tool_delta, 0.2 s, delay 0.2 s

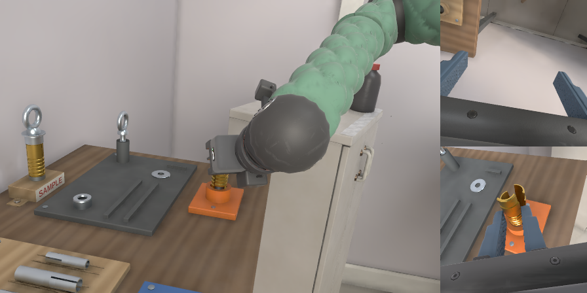R 29 232 563, -28 55 79, 94 2 33, 21. L -331 64 -20, 0 100 0, -16 0 -99, 110. Base. Camera 302, 3 33 94, 100 -9 0

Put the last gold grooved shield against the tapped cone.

R494500505500502501495 L500500500500500500500 B500500500
